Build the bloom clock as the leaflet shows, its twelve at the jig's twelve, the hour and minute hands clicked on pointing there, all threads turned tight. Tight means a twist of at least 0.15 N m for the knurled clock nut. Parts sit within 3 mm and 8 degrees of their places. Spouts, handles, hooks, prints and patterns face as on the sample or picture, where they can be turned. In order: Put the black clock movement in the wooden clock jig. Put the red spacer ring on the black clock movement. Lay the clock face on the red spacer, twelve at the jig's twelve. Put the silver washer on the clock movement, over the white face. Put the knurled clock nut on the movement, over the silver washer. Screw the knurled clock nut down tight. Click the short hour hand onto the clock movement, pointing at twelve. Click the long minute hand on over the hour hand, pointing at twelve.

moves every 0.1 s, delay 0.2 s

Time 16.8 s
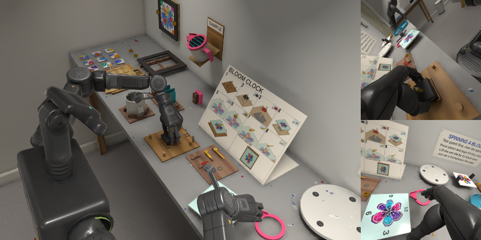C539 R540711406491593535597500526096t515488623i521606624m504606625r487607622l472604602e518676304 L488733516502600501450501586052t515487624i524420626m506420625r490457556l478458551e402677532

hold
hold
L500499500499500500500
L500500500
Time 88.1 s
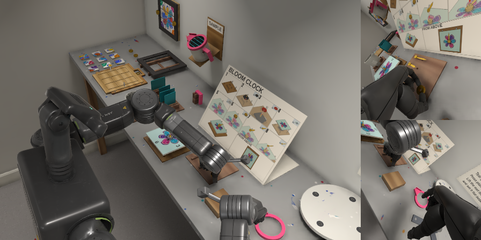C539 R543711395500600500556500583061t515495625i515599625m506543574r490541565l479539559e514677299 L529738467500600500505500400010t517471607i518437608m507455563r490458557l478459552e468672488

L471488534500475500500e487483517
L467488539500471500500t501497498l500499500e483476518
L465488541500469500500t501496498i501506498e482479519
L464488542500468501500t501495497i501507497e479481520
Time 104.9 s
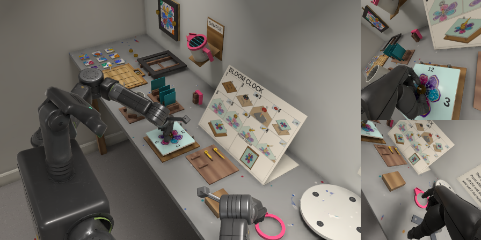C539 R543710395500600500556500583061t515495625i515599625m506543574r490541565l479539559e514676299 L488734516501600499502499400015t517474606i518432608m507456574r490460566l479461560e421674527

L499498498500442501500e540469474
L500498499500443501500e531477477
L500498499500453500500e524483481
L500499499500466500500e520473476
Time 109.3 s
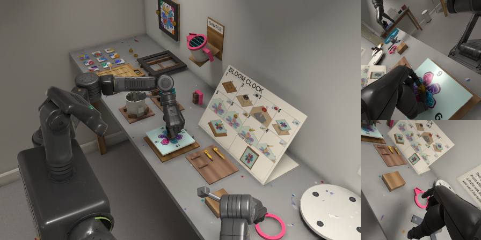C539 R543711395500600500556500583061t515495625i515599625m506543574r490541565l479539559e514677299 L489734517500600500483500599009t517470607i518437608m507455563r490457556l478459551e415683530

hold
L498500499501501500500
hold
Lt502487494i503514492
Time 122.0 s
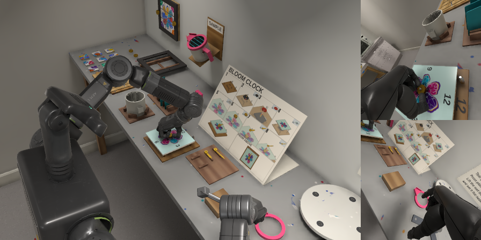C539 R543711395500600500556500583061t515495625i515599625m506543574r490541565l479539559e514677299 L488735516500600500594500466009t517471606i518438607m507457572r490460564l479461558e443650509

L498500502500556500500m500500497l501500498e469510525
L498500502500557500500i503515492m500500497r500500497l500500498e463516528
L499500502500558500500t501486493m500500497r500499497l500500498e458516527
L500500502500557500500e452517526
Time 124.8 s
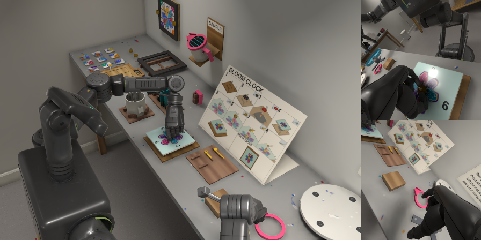C539 R543711395500600500556500583061t515495625i515599625m506543574r490541565l479539559e514677299 L489735516501600500506500600009t517470607i518437608m507455562r490458556l478458551e419682529

Lt500497499i500503499
Lt500501500i500499500
L497500499500498500500t500502500
L498500500500487500500t501503500i500498500
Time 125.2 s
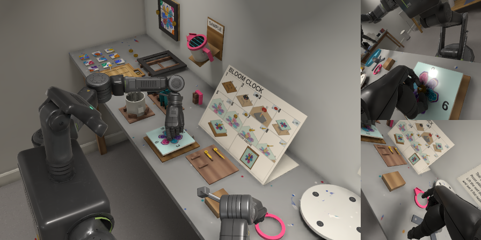C539 R543711395500600500556500583061t515495625i515599625m506543574r490541565l479539559e514677299 L489735516500600500506500600010t516470607i518436608m507455562r490458556l478458551e419682529

L498500500500474501500t501503500i500497500
L499499501500459501500t500504500i499497500e463497507
L499499502500449500500t500502500i500497500m500500501
L499498502500444499500m500501503r500501502l500501502
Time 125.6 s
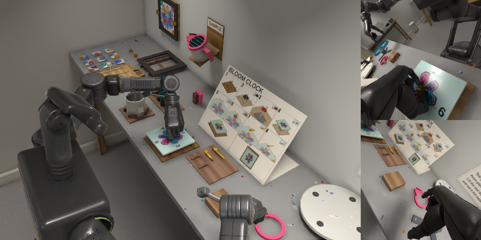C539 R543711395500600500556500583061t515495625i515599625m506543574r490541565l479539559e514677299 L489735516499600500473499596014t517474607i517434608m507455562r490458556l478458551e410682531

L498499501500445499500t500499500m500502507r500501504l500501503e455491502
L499498500500451499500m500502507r500503505l501502506
L499498500500456499500m500501507r500501506l501501503e475487498
L499499500500459500500m500500505l501502504
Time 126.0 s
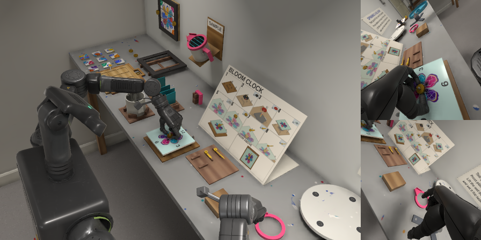C539 R543711395500600500556500583061t515495625i515599625m506543574r490541565l479539559e514677299 L488735517500600501411499545015t517474607i518432608m507457569r490460560l478460555e393678532

L498499499500460500500r500499503l501501503
L498500499499461500500m500500502r500500502
L499498500500461499500r500500502l500500502e502492500
L499499501500459500500
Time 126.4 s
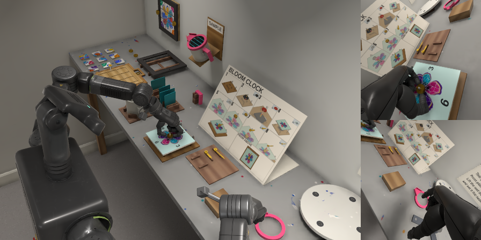C539 R543711395500600500556500583061t515495625i515599625m506543574r490541565l479539559e514676299 L488735517499600500400499498015t517474607i518432608m507457573r490459564l479461558e388675531

L499499500500457500500r500500501
L500498500500453500500
L499499500500448500500e542490498
L499499499501444500500
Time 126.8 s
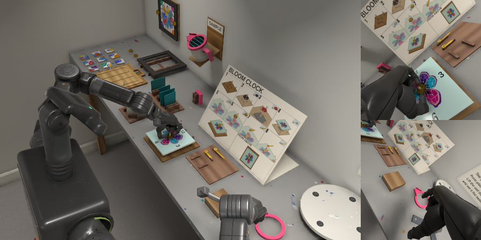C539 R543710395500600500556500583061t515495625i515599625m506543574r490541565l479539559e514677299 L488735517500600499419499441014t517474607i518432608m507457574r490460566l479461559e394673531

L499499499501442500500
L499500498500441501500e556495489
L499500498500442501500
L499499498500442501500e549490482
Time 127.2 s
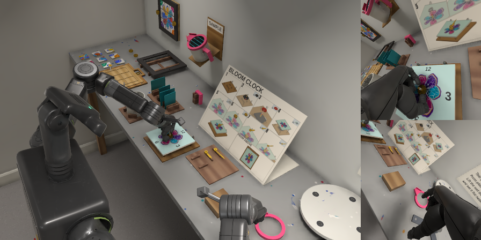C539 R543711395500600500556500583061t515495625i515599625m506543574r490541565l479539559e514677299 L487735517501600500486500401014t517474607i518432608m507457574r490460566l479461559e415670529

L498500497499442501500e545481478
L499499498500442501500e538478477
L500498498500442501500i500501499e532486479
L500499499500448500500e526490482
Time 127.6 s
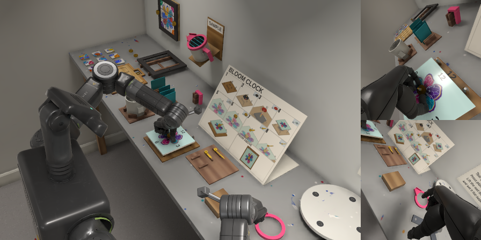C539 R543711395500600500556500583061t515495625i515599625m506543574r490541565l479539559e514677299 L487735516500600500562500422015t517474607i518432608m507457574r490460566l479461559e433664521

Re501498500 L500500499499463500500e520478479
L499499499499474500500e520467473
L499498500500482500500e516470474
L499497500500491499500
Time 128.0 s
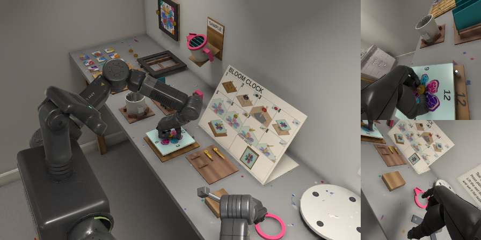C539 R543711395500600500556500583061t515495625i515599625m506543574r490541565l479539559e514676299 L488735516499600500595501469014t517474607i518433607m507457574r490460566l479461559e443655511

hold
L498500501
hold
Lt501497499i500502500
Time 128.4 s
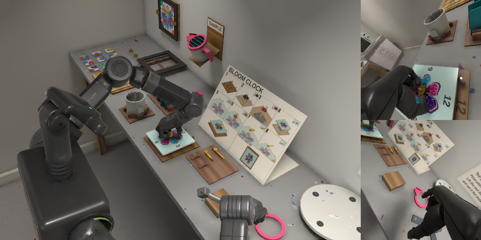C539 R543711395500600500556500583061t515495625i515599625m506543574r490541565l479539559e514676299 L488735516500600500597500477014t517474607i518433607m507457574r490460566l479461559e444651508

L499500500t501495499i500505500
hold
L499500501t500501500i500505500
Lt500501500i500501500
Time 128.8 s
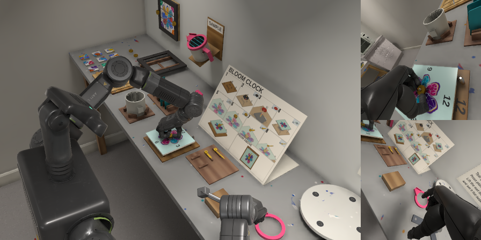C539 R543711395500600500556500583061t515495625i515599625m506543574r490541565l479539559e514676299 L488735516500600500597500477010t517472606i518436608m507457574r490460566l479461559e444652508

Lt500495498i501505497m500500499r500500499l500500499
L499500501500502500500t501489496i502509495m500500497r500500497l501500497
L499500501500511500500t501491497i501507497
L498500500500523500500t501493498i501506498m500500497r500500497e494498504
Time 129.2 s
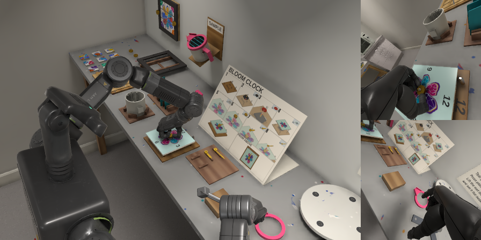C539 R543711395500600500556500583061t515495625i515599625m506543574r490541565l479539559e514676299 L488735516500600500597500476009t517471606i518438607m507457573r490460565l479461558e444652508

L497500501500538500500t501492497i501508497m500500497r500500497l501500498e485499511
L497500502500548500500t502491496i502509496m500500497l500500498e478504518
L497500502500552500500t501489496i502511495m500500497r500500497l500500498e473506521
L498501502500553500500t501488495i502512494m500500497r499500497l500500498e468513525
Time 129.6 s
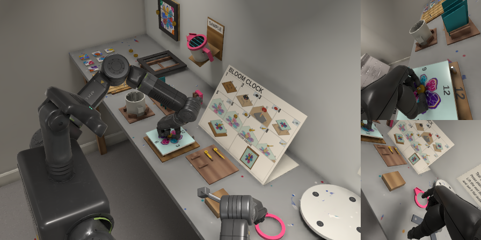C539 R543711395500600500556500583061t515495625i515599625m506543574r490541565l479539559e514676299 L488735516500600500569500427008t517470606i518437608m507457568r491460561l479461555e439651512

L498501502500554500500t501487494i502514493m500500497l500499498e462514526
L499501502500554500500t502486493m500500497r500499498l500499498e457517526
L499501502500553500500r500499498
L499501502500553499500m500499498l500499499e449520521
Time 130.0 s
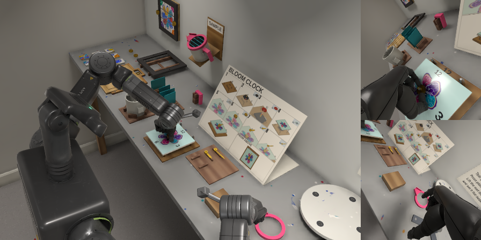C539 R543711395500600500556500583061t515495625i515599625m506543574r490541565l479539559e514676299 L488735517500600500510500400008t517470606i518437608m507457565r490460558l479460553e424656522

L499501502500554499500
L500501502500554500500r500499499l500499499
L500501501500553500500
L500501501500551500500
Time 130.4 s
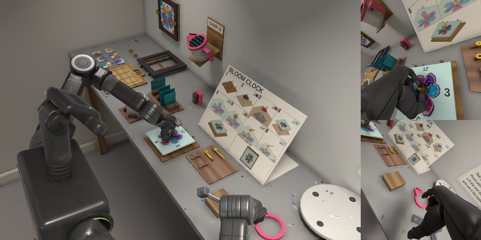C539 R543711395500600500556500583061t515495625i515599625m506543574r490541565l479539559e514676299 L488735517500600500439500421009t517470606i518437608m507456563r490459557l478459552e403663529

L500501501500546499500m500499499r499498499
L500501500500541499500
L500501500500538500500e488503500
L500501500500537500500
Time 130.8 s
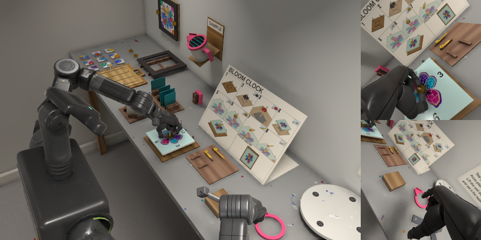C539 R543710395500600500556500583061t515495625i515599625m506543574r490541565l479539559e514676299 L488735517500600500402500481009t517470606i518437608m507455562r490457556l478459551e390668530

Re500498500 L500500500499536499500e498516502
Re500503501 L500500500499536499500e501526503
L500501500500534500500
L500500499500529500500
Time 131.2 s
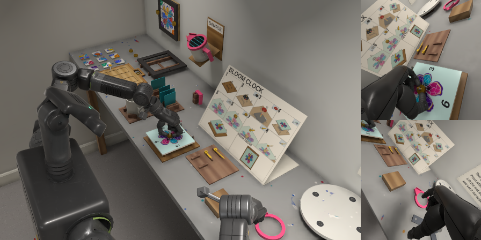C539 R543711395500600500556500583061t515495625i515599625m506543574r490541565l479539559e514676299 L489735518500600500403500525009t518470607i518437608m507455562r490457556l478459551e390673531

L499500498499519499500
hold
L498500499500502500500
hold
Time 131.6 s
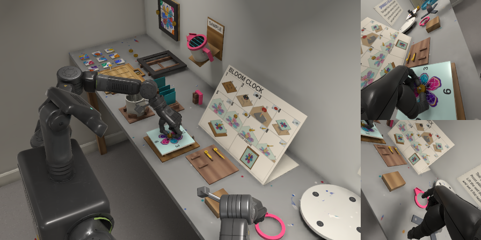C539 R543711395500600500556500583061t515495625i515599625m506543574r490541565l479539559e514676299 L489735518501600499413501550009t519470606i518437608m507455562r490457556l478459551e393676532

hold
Lt500493497i502508496
Lt500499500i500501500
Lt500501500i500499500
L498501499500499501500t500502500i500498500
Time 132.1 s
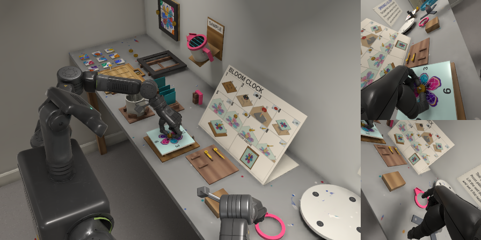C539 R543711395500600500556500583061t515495625i515599625m506543574r490541565l479539559e514676299 L489735518501600500413501550009t519470607i518437608m507455562r490457556l478459551e393676532

L499500500500492500500t500503501i500498500
L499499500500484500500t500504501i500498500
L498499500500474500500t500503500i500498500
L498499500500468500500t500501499i500498500m500501502r500501501l500501501
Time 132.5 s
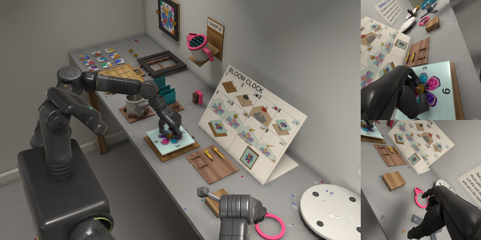C539 R543711395500600500556500583061t515495625i515599625m506543574r490541565l479539559e514676299 L489735517500600500410500544013t519472607i518434608m507455562r490457556l478459551e391676531

L499499500500470499500i499498500
L500498500500476499500
L500498500500486500500t499499500m500500503r500501502l501500502
Lm500500505r500502503l501501504
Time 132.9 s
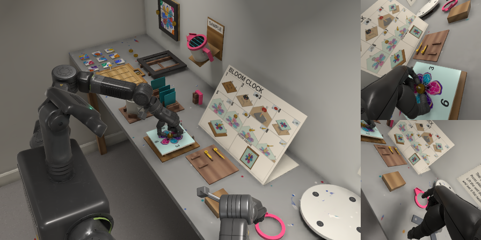C539 R543710395500600500556500583061t515495625i515599625m506543574r490541565l479539559e514676299 L488736518500600500400500506015t519474606i517432608m507456564r490458557l478459552e388674531

Li500501500m500500506r500501506l501501503
Lt499500500m500500506l501502503
Lm499500505r500500503l501501503
Lt500495500i501505500m499500504r500500504l500500504
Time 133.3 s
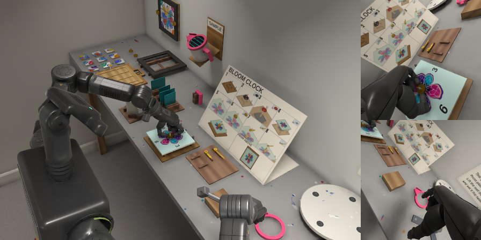C539 R543711395500600500556500583061t515495625i515599625m506543574r490541565l479539559e514676299 L488735518500600500400500497015t518474606i517432608m507456569r490460561l478461555e388674531

L500500499i501505500
Li501506500m500500501
L500499499t500499499i501504498
Lt501490495i502511494m500500498r500500498l501500498
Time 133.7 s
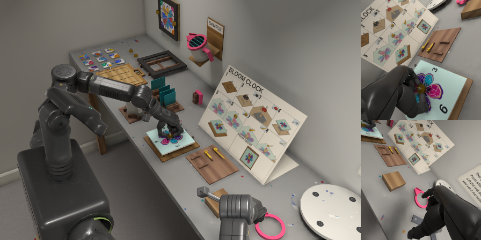C539 R543711395500600500556500583061t515495625i515599625m506543574r490541565l479539559e514676299 L489735518500600500400500497010t518471607i518435608m506456574r490459565l478461559e388674531

Lt502481490i504518488m500500497r500500497
L500499499500504500500t503479488i504520487m500500497l501499497
L500499500500513500500t503477488i505521487m500500497r500500497l501499497
L500499500500522500500m500500497r500500497
L500499499500528500500m500500497l500500498
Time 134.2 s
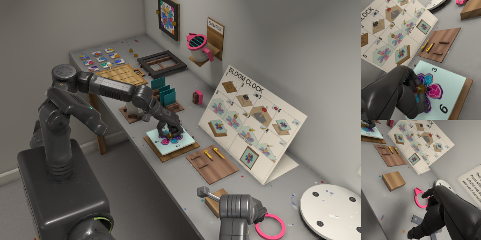C539 R543711395500600500556500583061t515495625i515599625m506543574r490541565l479539559e514676299 L489735518500600500400500502009t518470606i518437608m506456571r490459563l479460557e389674531

L500499498500533500500i505522487m500500497r500500497l500500498
L501499497501538500500
L500499497500541499500t498479487i505522486m500500497r500499497l500499498e524505501
L500500497500542499500
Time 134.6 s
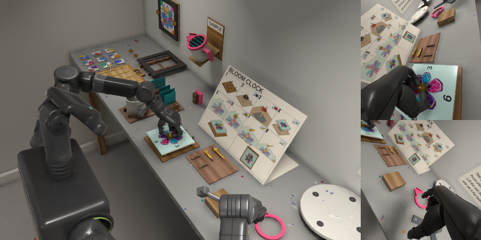C539 R543711396500600500556500583061t515495625i515599625m506543574r490541565l479539559e514676299 L489735518499600500409500541008t522469607i518437608m506456567r490459560l479460554e393677532

L500500497500542500500m500500497r500499498l500499498
L499500497500541500500
L498500497500540500500e535501495
L498500497500538500500t493479487i505522485m500499499r500499499l500499499
